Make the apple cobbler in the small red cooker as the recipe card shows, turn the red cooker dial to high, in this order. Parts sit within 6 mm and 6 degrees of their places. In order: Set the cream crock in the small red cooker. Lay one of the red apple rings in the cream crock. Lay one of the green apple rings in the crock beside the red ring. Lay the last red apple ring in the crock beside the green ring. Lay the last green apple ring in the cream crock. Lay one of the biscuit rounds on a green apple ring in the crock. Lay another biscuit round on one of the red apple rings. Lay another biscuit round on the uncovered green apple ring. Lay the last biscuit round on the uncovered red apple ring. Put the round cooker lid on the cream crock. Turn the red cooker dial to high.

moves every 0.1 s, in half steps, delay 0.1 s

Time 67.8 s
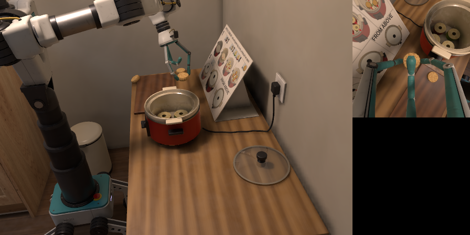C536 R491662556526590464404524489062t500467701i529519701m538478622e454570501

R490458435510546504500
R488474436507546504500
R490484438507548504500
R490490438504548504500
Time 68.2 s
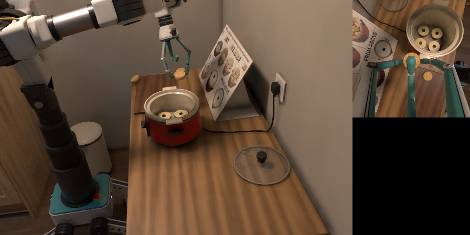C536 R489655545515592464404521516062t500467701i529519701m538478622e456565489

R490496438504548504500e506502446
R488500439501546504500
R490502438501546504500
R488502436499546504500
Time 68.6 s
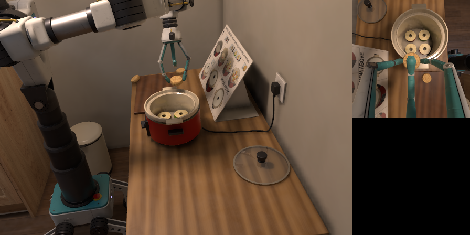C536 R487655534502593464411519543062t500467701i529519701m538478622e458565479

R488506436497548506500
R488510436496548504500
R488514436496548504500
R487518435493546504500
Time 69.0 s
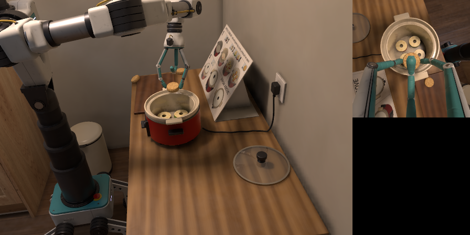C536 R484657523490593464426517566062t500467701i529519701m538478622e458567470

R485522433491546506500
R485532433490546504500
R485544433490546504500
R481564432489542503500
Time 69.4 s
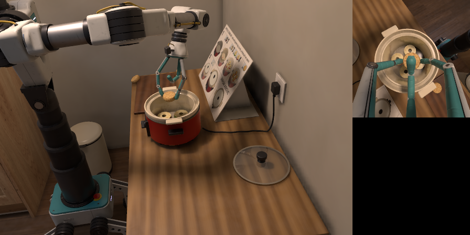C536 R482661511477591464447519582062t500467701i529519701m538478622e458570462

R480580436489538503500
R480588450491528503500
R484584466494516503500
R486568483
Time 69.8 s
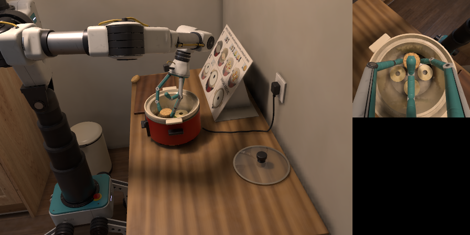C536 R479673501469588465463523590062t500467701i529519701m538478622e458578455

R489548491499502499500
R493526498
hold
hold
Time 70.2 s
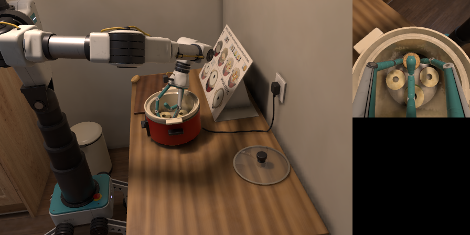C536 R477683499468588465466524591062t500467701i529519701m538478622e458584454

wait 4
R499496501
hold
hold
Rt500492500i507504500
hold
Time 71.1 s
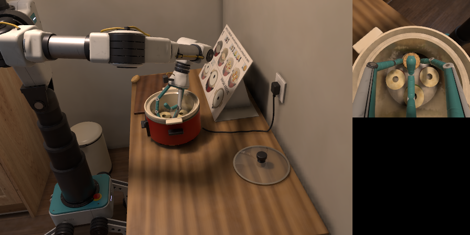C536 R477683499468588465466524591062t500466701i529519701m538478622e458584454

Rt500491501i508505501
Rt500494500i504502500
Rt500498499i501499499
Rt500501499
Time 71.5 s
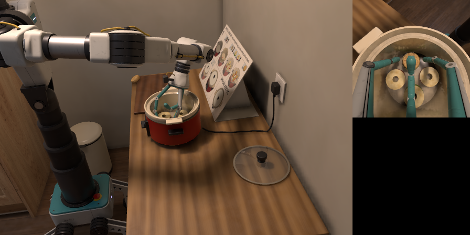C536 R477683499468588465466524591075t500455701i538523701m538478622e458584454

Rt500502499i499499499
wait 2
R499476504
R500454506
R501422510501498501500
R501404516504494501500
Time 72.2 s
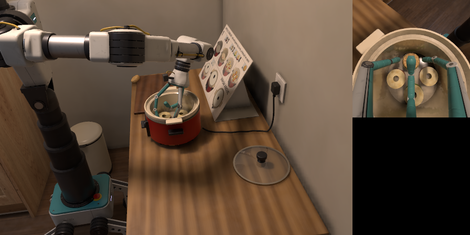C536 R477681499468588465466524591073t500458700i536521700m538478622e458582454

R504394533511484503500
R504398550515474504500
R502418562520464506500
R502438568523460506500e502470525
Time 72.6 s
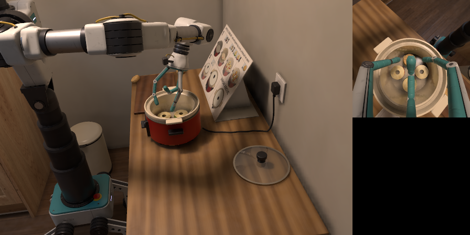C536 R478666502469589467461520590073t500458700i536521700m538478622e457574453

R500460566523458506500
R500470566523458503500
R499480565523458503500
R499486565523458503500
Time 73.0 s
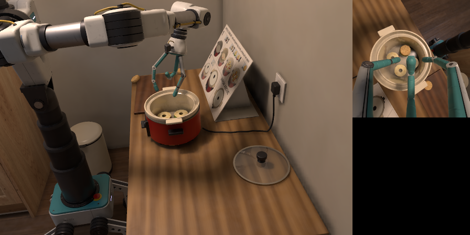C536 R479656515473592472438506578073t500458700i536521700m538478622e458570458

R499490565521458502500
R498494564521458502500
R496496565520458500500
R496498565521458499500
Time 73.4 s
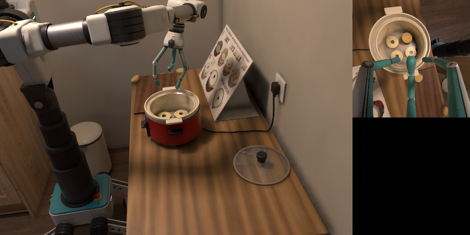C536 R479654526478595478420495560073t500458700i536521700m538478622e458570462

R499500565520456497500
R499500565520456497500
R498500564518456499500
R498500564517456497500
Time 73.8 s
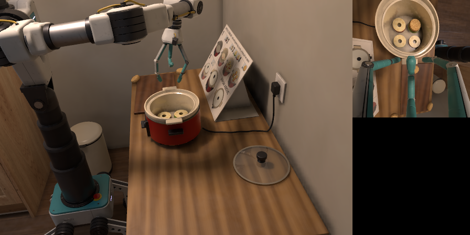C536 R480654538483597485408490537073t500458700i536521700m538478622e459571467

R498500564518456496500
R498500564517456495500
R498500566517456495500
R498500564516456493500
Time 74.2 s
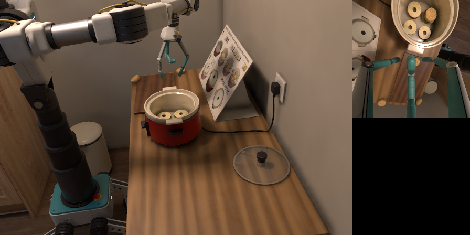C536 R480655547487599490402488514073t500458700i536521700m538478622e459573472

R499502565516456493500
R498500564514456492500
R496500565514454492500
R496500565513454490500
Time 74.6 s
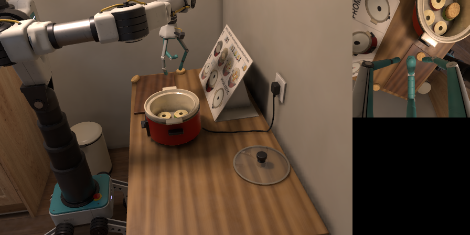C536 R480655560493600497402492483073t500458700i536521700m538478622e459574477

R498502564513454490500
R498504564513456490500
R499506562513456487500
R498506561513456487500
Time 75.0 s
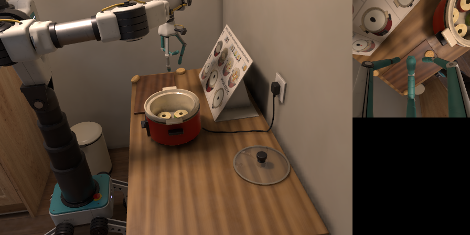C536 R480656571497600504410499457073t500458700i536521700m538478622e458575483

R498508561512456486500
R498510561510456487500
R498512561509454486500
R498514558507454485500
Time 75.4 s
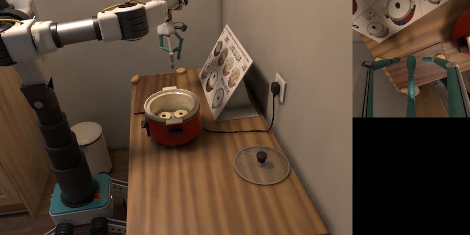C536 R481658582503599511424509435073t500458700i536521700m538478622e458577488

R499516557509456483500
R498518555509456483500
R498522555509456483500
R498524555507456482500
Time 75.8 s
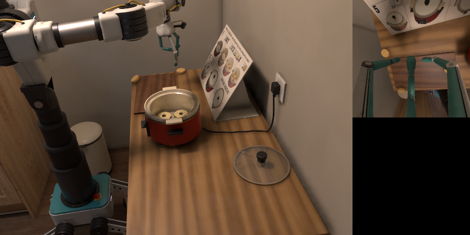C536 R481660592508598517446518418073t500458700i536521700m538478622e456579493

R498528555506456480500
R498530552506458480500
R498536549503458480500
R498540547503458480500
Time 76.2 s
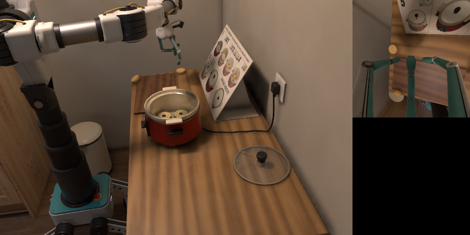C536 R481665602513596523471526408073t500458700i536521700m538478622e455583498

R498542547503456477500
R498542547505456479500
R498544547503458477500
R499544545503460477500
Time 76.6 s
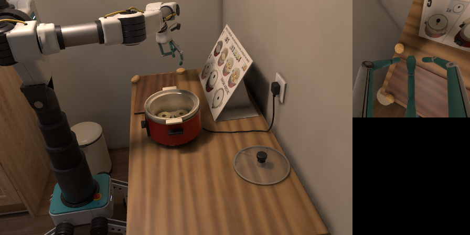C536 R481671609517594528495529404073t500458700i536521700m538478622e453587503

R498546547502460476500
R499544545502460476500
R498540544500462475500
R497538540500464477500
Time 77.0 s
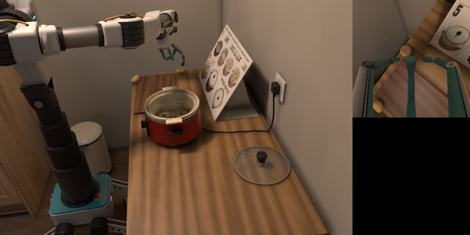C536 R482680618522591535526529408073t500458700i536521700m538478622e451592507

R497530534500470480500
R497524525500478486500
R500512514500488489500
R498504507500494494500
